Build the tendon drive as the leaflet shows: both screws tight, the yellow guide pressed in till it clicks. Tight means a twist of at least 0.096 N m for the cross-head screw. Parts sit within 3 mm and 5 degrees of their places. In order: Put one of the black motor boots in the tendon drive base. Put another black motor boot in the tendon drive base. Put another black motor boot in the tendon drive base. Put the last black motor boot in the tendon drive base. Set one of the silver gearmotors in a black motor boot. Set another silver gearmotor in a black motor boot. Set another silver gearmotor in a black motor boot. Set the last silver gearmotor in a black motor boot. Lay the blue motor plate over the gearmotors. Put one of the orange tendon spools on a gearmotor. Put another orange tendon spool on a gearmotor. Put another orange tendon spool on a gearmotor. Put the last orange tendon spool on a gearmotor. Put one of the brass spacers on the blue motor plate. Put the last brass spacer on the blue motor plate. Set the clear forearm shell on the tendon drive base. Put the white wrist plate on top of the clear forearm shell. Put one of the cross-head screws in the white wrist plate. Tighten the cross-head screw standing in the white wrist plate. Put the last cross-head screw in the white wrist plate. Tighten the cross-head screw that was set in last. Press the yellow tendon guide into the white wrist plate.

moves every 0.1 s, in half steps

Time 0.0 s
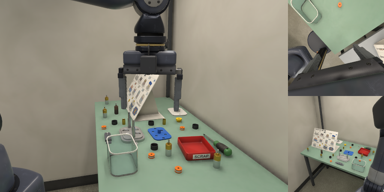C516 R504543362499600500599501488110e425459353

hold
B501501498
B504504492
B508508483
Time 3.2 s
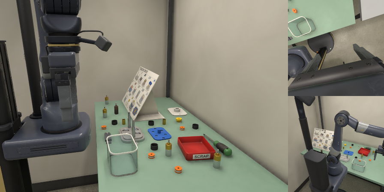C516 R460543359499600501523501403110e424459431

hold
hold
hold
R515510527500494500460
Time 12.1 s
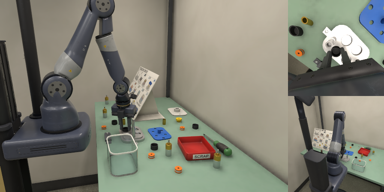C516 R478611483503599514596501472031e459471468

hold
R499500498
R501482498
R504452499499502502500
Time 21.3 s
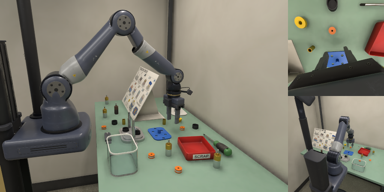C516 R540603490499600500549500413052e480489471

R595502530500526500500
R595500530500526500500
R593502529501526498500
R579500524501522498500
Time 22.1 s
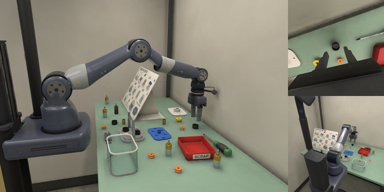C516 R569604500500600500523500403052e495514476

hold
hold
hold
R499524498
R500548500
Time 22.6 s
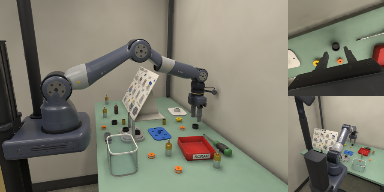C516 R569606500500600500523500403052e495515476

R500552500501500502500
R498536501
R498518499
R498506499
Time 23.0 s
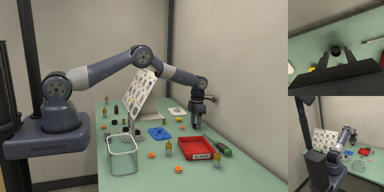C516 R569615500499600500523500403052e497520476

hold
R499498498500500500460
R499498498500500500460
R498498499502500499460
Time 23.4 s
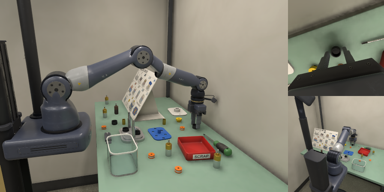C516 R570615500499600500523500403040e497521476

R498498499502500499460
hold
hold
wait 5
R498496499
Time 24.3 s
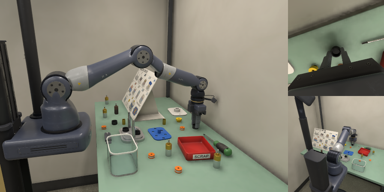C516 R569615500499600501523501403031e497520476

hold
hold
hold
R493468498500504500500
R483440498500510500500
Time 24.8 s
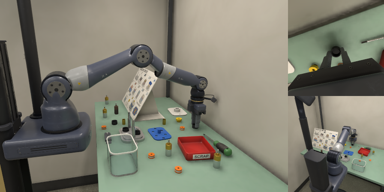C516 R569613500499600500522501403031e496518476

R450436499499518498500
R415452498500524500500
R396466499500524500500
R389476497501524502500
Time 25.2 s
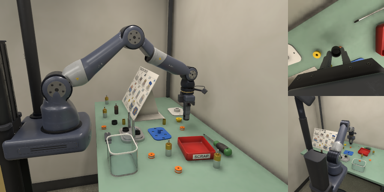C516 R553602500500600500507500400031e486498475

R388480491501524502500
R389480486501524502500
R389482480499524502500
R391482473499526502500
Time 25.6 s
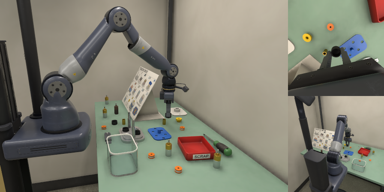C516 R529598497500600500488500401031e472482473

R394480466500526500500
R396480460500524500500
R398482451501524502500
R401482446501524502500
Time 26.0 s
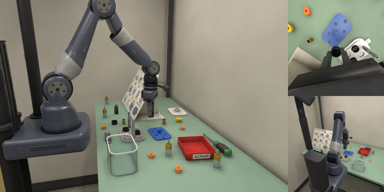C516 R507594489500600500470500405031e457470468

R403480441501524502500
R409484437498524501500
R415506438498522501500
R428528447501520502500
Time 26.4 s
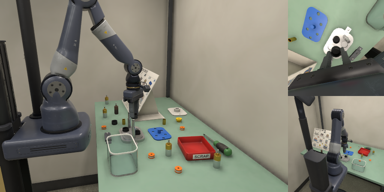C516 R487592476500600500454500411031e444463460

R453542465501512502500
R479544485
R495528495
hold
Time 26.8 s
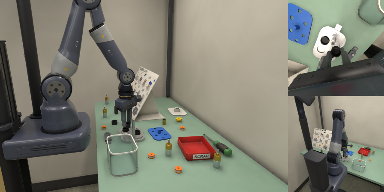C516 R480600472499600500449500414031e448464461

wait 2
R500500500
hold
R502500499
R502502501
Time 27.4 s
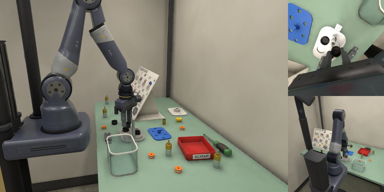C516 R481600472499600500449500414031e448464461

hold
hold
R499498498
hold
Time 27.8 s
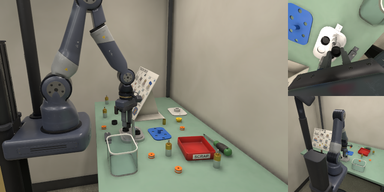C516 R481600472499600500449500414031e449465461

R499512498
R498534499
R498546499
R500542500
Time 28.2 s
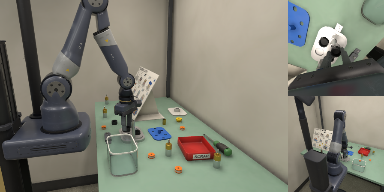C516 R481607472499600500449500414031e455468463

R500532500
R499524498
R499514498
hold
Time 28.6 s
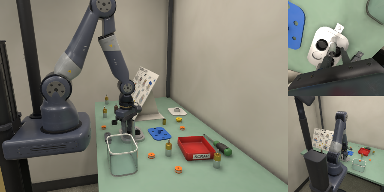C516 R481612472499600500449500414031e461471465

R500504500
hold
hold
R500504500502500499510
R500504500502500499507
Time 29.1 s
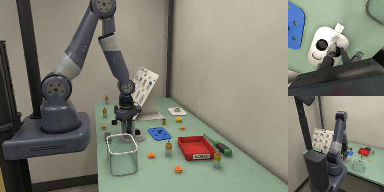C516 R481612472499600501449500414035e461471465

hold
hold
R498484501
R496454501
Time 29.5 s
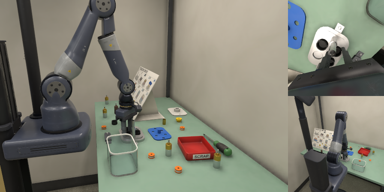C516 R481610472499600501449500414038e460471465

R476442513
R445458535500502500500
R428480557500502500514
R426496572500500500500
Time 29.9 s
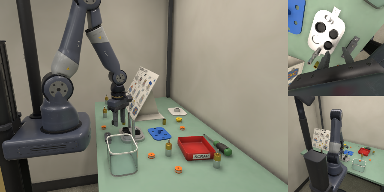C516 R469602481500600500448500414046e446464466

R438504585
R449506596
R465508602
R480508605
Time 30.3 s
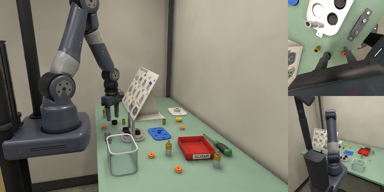C516 R460604502500600500448500414052e440465477

R492506593
R500502568
R503502541502502499500
hold
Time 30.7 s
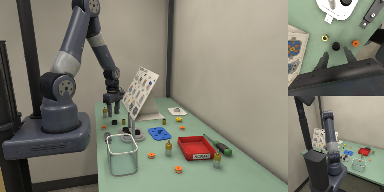C516 R459605514500600500448500415052e440468486

R501500502
hold
hold
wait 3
R501498496
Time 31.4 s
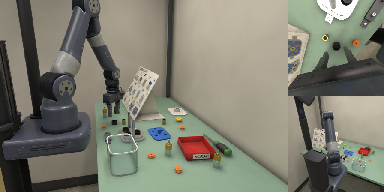C516 R459605515500600500448500415052e440469486

hold
R499498498
hold
R499504498
R501524496
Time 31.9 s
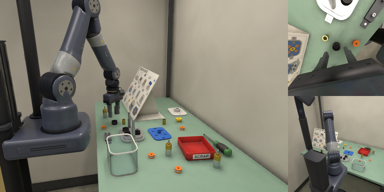C516 R460605514500600500448500415052e440469486

R500544494499500502500
R499548496
R499538498
R499520498
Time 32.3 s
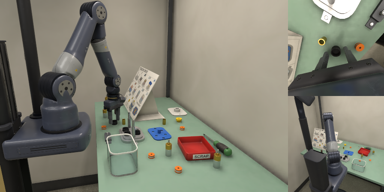C516 R459614514499600499448499415052e445474493

hold
R499500498
R499500498500500500460
R499498498500500500460
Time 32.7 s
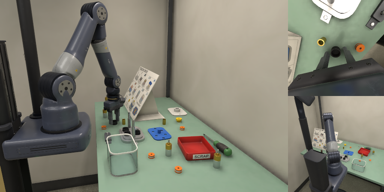C516 R459615514499600499448499415042e446475494

R501498498500500500460
R499498498500500500462
R499500498
hold
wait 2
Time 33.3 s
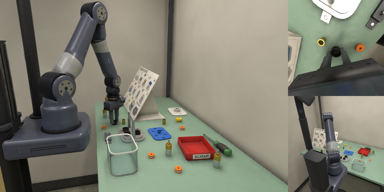C516 R459615514499600499448499415031e446475494

R501470498
R503436495
R511412487
R522404475
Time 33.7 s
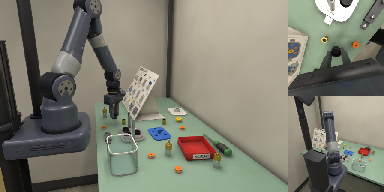C516 R461603513499600500448499415031e440468484

R541414458500498500500
R557432443
R571448433
R576458428
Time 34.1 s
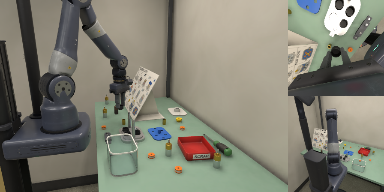C516 R472587502499600500448500414031e435461468

R577478425
R576500430
R560542445
R538576465
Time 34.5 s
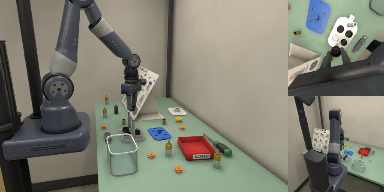C516 R487588488499600500448500414031e442462464

R518576483
R506556492
R499530498
hold
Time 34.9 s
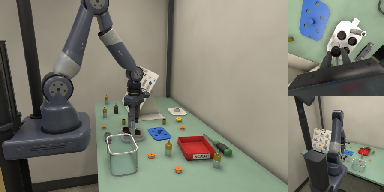C516 R489600486499600500448499414031e453468468

hold
R499498498
R499502498
R499522498
R499542498
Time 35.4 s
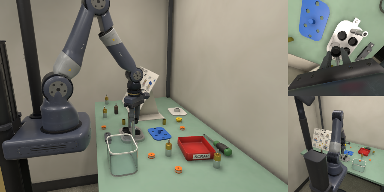C516 R489602486499600500448499414031e455469469

R502546499
R500538500
R499528498
R499520498
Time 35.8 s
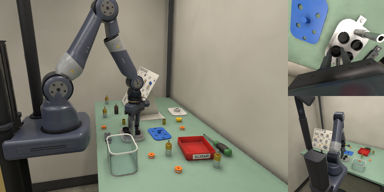C516 R489611486499600500448499414031e462474472

R499510498
hold
hold
R498504499500500500510
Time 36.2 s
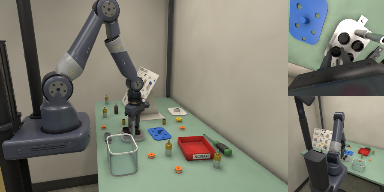C516 R490612486499600500448499414031e462474473

R498504499500500500507
hold
hold
R501482498
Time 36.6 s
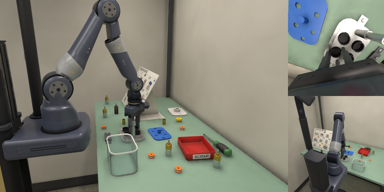C516 R489612486499600500448499414038e463475473

R503456497
R518442481
R542446458
R564462437500500500507
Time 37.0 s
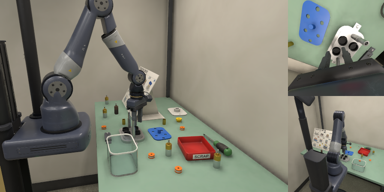C516 R494602482499600500448500414038e457469467

R573478431
R576488428
R575492426
R575490426
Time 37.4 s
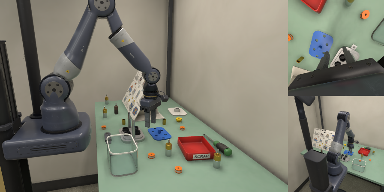C516 R510599467499600500449500414045e462471458

R576490428
R576490428
R576490428
R576488428
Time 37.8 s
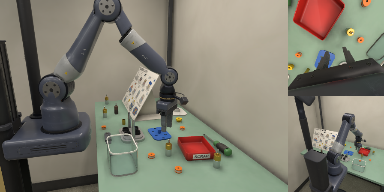C516 R527597451499600501449500414045e470476450

R576488428
R574490428
R574490428
R574488428499502498500
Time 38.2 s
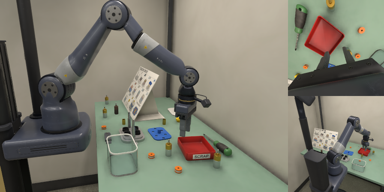C516 R544594436499600501449500414045e478484442

R576488428
R576490430
R573490431
R563490440
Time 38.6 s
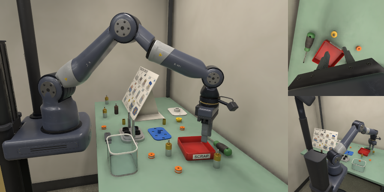C516 R561592420499600501448500415045e487495435

R546492455
R525496477
R510496489
hold
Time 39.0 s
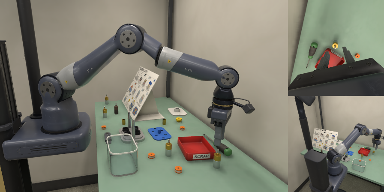C516 R568592414499600501448500415045e491503431

R498498501499500498500
hold
hold
R499520504
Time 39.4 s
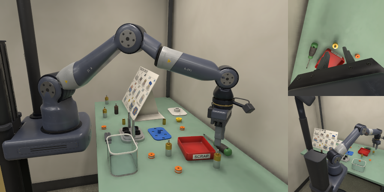C516 R568591414500600500448500415045e491502431

R500540506
R499546504501500502500
R499540502
R498538501
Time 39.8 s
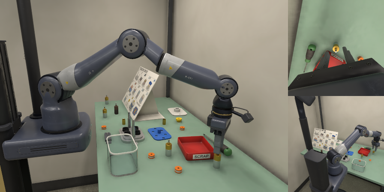C516 R568601415499600501448500415045e493507431

R496538501
R498536499
R498528501
R498514501
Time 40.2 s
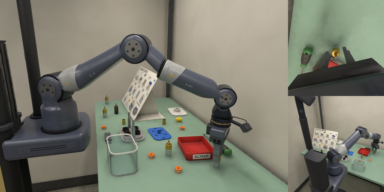C516 R568609415499600501448500415045e495511431

R498502501
hold
R498498499500500500460
R498498499500500500460
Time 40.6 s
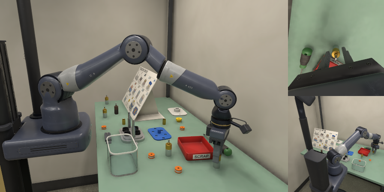C516 R568609415499600501448500415035e495511431

R498498501500500500460
hold
hold
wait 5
R494498502
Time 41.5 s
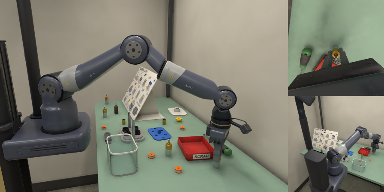C516 R568609415499600501448500415024e495511431

hold
hold
hold
R498468501
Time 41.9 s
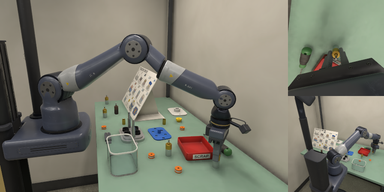C516 R568609415499600501448500415024e495510431

R493438504
R475420515
R454420529
R433436543
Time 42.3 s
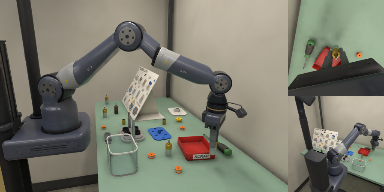C516 R563594418499600501448500415024e489498433

R419460553
R414476556500498500500
R412480557
R410480557
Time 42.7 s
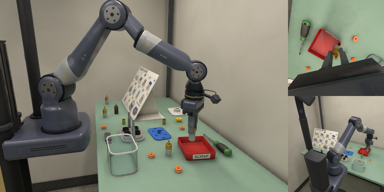C516 R545588430500600500448500414024e476481440

R410480557
R412480557
R412480557
R411482555
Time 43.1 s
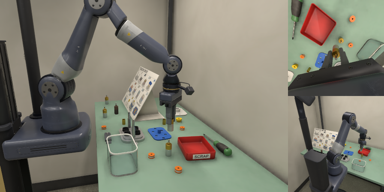C516 R525584442500600500448500414024e461470446

R412482557
R412480557
R412480557
R412482557
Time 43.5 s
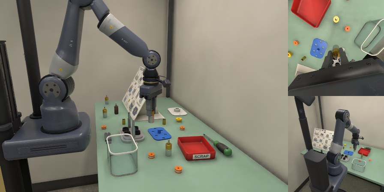C516 R506580455500600500448500414024e445463451

R412484557
R414492556
R416506556501500502500
R430536548
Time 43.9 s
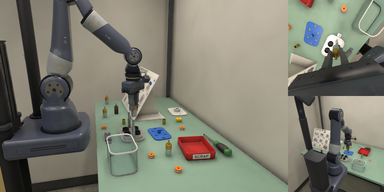C516 R487579467500600499449499414024e431459454

R449562534
R472564518
R489550507
R498526501
